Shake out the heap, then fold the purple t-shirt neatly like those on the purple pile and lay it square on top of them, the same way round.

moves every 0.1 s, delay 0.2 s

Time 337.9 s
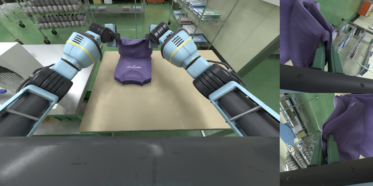C555 R517583417488552584496585447007e562563304 L465584419523552582503415553008e424566303 E500555

hold
hold
R499506493501500500500 L500506493501500500500
R499513487 L499513487
R500517485501500500500 L498516485501500500500
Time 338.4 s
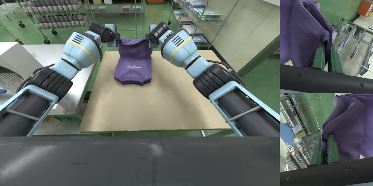C555 R517583417488552584496585447007e562563304 L465584419523552582503415553008e425566303 E500555

R499514485502500500500 L499513485502500500500
R499515485502500500500 L499515485502500500500
R499515486502500500500 L499515486
R499514487 L499513487502500499500
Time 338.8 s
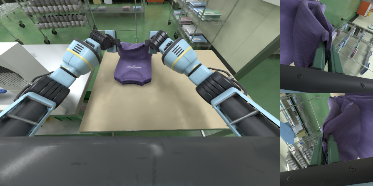C555 R517589410488550586497586449007e568571302 L465589413522550583503414551008e418573299 E500555

R499514487501500500500 L499513487
R499514487502500500500 L499514487501500500500
R499514487 L499513487502500500500
R499514487501500500500 L499513487
